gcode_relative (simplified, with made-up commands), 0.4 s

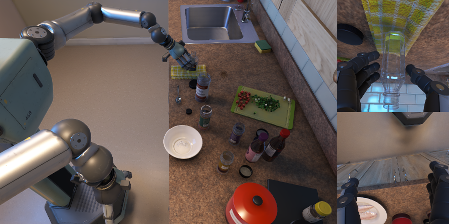R 469 -272 173, 0 0 -100, 0 100 0, 126, tips 0 -75 145, 23 74 147, 0 74 147, -23 74 147. L 678 494 83, 69 10 -71, -13 99 1, 48, tips 0 34 145, 23 -33 147, 0 -32 147, -23 -32 147. Camera 651 -460 828, -7 62 -78, 100 8 -2

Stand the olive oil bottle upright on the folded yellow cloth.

T2 G91 G1 X-1.0 Y0.2 Z0.5 A0.0 B0.0 C0.0 S62.1
T2 M100 (thumb) 0.0 1.8 0.0
T2 M100 (index) 0.0 -2.0 0.0
T2 M100 (middle) 0.0 -2.8 0.0
T2 M100 (ring) 0.0 -2.8 0.0
